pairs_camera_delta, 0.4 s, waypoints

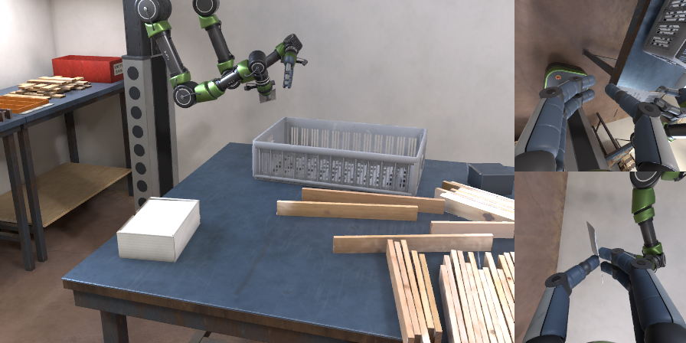R 42 -355 2415, 11 6 99, -23 -97 8, 0, tips 0 -8 145, 12 5 146, -12 6 146. L 139 -411 2578, -12 98 -12, -10 -14 -99, 13, tips 0 16 146, 12 -15 147, -12 -15 147. Base. Camera 717, -1 -94 -34

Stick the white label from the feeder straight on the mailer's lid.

R: position x=-3 y=+1 z=-4 rotation rx=+0.1 ry=+0.0 rz=-0.1 thumb thumb_x=+0 thumb_y=+4 thumb_z=-2 index index_x=+0 index_y=-6 index_z=-3 middle middle_x=+0 middle_y=-6 middle_z=-2 | L: position x=-3 y=+0 z=-4 rotation rx=+0.2 ry=+0.0 rz=-0.1 grip=-1 thumb thumb_x=+0 thumb_y=+0 thumb_z=+0 index index_x=+0 index_y=+0 index_z=+0 middle middle_x=+0 middle_y=+1 middle_z=+0 | base forward=+12 left=-49 turn_left=-1.3
